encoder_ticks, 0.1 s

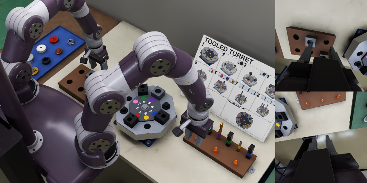R joints 33 17 25 113 0 25 -33, 332 -364 258, -1 0 -100, 1 -100 0, 31. L joints 4 40 33 87 1 19 -5, 446 213 132, 0 -1 -100, 0 -100 1, 58. Torso joints 846. Base. Camera -291 -690 1362, 47 43 -77, 64 -77 -4
2423,2246,2332,3336,2049,2330,1669,31,2093,2507,2429,3041,2063,2262,1987,58,846,0,0,2048

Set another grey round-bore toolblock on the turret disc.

2423,2247,2332,3336,2047,2330,1670,31,2158,2546,2442,3022,2039,2230,1946,58,846,0,0,2048
